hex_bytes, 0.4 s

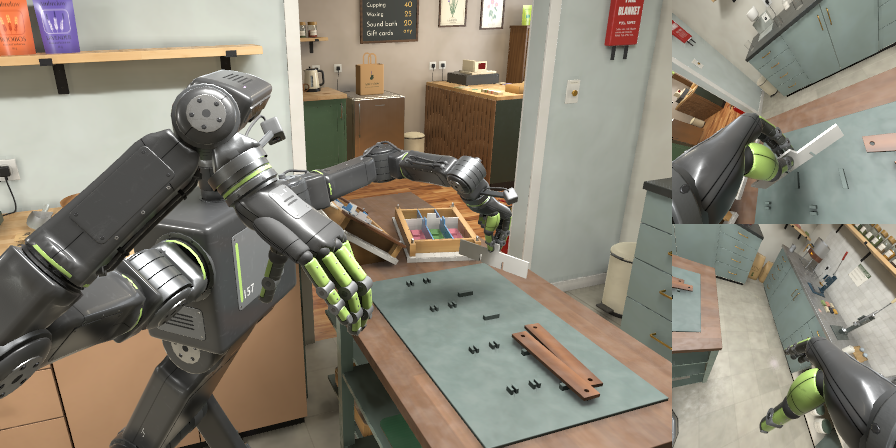R -33 290 511, 0 100 1, 92 0 -40, 96, tips 15 -12 123, 21 106 124, 4 106 125, -13 107 122, -28 104 102. L 360 511 1148, 0 100 3, -78 2 -62, 0, tips 15 -39 124, 23 -53 125, 5 -53 125, -10 -43 56, -22 -42 51. Base. Camera 687, -1 36 93, 100 3 0

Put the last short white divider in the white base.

80080080080080080000080080080080080080080080080080080080080080080055743882E81D7BC565FFF800800800800800800800800800800800800800800800800800800
